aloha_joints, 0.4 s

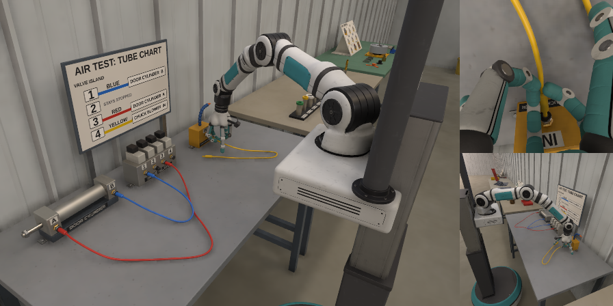R joints 29 71 59 6 50 -60, 667 -317 37, 4 7 -100, 89 45 7, 2, tips 0 -5 133, 89 -29 145, 10 11 134, -7 3 134, -97 -32 142. Torso joints 837. Base. Camera -104 882 771, 44 -75 -49, -85 -52 3
[0.513, 1.243, 1.030, 0.109, 0.865, -1.053, 0.01, 0.000, -0.005, 0.133, 0.089, -0.029, 0.145, 0.010, 0.011, 0.134, -0.007, 0.003, 0.134, -0.097, -0.032, 0.142, 0.837, 0.000, 0.000, 0.000]

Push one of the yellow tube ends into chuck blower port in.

[0.558, 1.120, 1.306, 0.465, 0.524, -1.421, 0.00, 0.000, 0.010, 0.119, 0.089, -0.028, 0.145, 0.000, 0.000, 0.122, 0.005, -0.007, 0.121, -0.099, -0.032, 0.140, 0.837, 0.000, 0.000, 0.000]
